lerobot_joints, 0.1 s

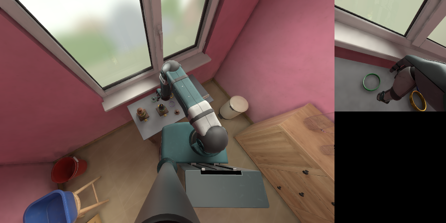R joints -27 80 94 -35 26, 529 275 57, -3 28 -96, 99 12 0, 47, tips 15 4 125, 15 89 126, 6 44 74. Torso joints 818. Camera -4 174 1023, 36 0 -93, 1 -100 0
{"j1.pos": -27.4, "j2.pos": 80.2, "j3.pos": 94.4, "j4.pos": -34.6, "j5.pos": 25.7, "grip.pos": 49, "thumb_x.pos": 14.8, "thumb_y.pos": 4.1, "thumb_z.pos": 124.5, "index_x.pos": 15.2, "index_y.pos": 88.9, "index_z.pos": 125.6, "middle_x.pos": 6.1, "middle_y.pos": 43.7, "middle_z.pos": 74.2, "t1.pos": 818.0}

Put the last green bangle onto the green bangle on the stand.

{"j1.pos": -27.7, "j2.pos": 80.7, "j3.pos": 93.7, "j4.pos": -34.4, "j5.pos": 25.6, "grip.pos": 49, "thumb_x.pos": 14.8, "thumb_y.pos": 4.2, "thumb_z.pos": 124.5, "index_x.pos": 15.3, "index_y.pos": 89.1, "index_z.pos": 125.6, "middle_x.pos": 6.1, "middle_y.pos": 43.8, "middle_z.pos": 73.7, "t1.pos": 817.9}
